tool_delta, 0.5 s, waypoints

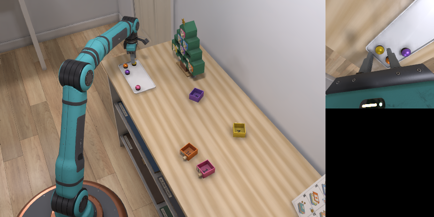R -204 1274 1651, 0 100 0, -7 0 -100, 40. Base. Camera 1322, -2 71 70, 100 3 0

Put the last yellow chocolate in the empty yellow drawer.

R500500522500500500500 B500500500
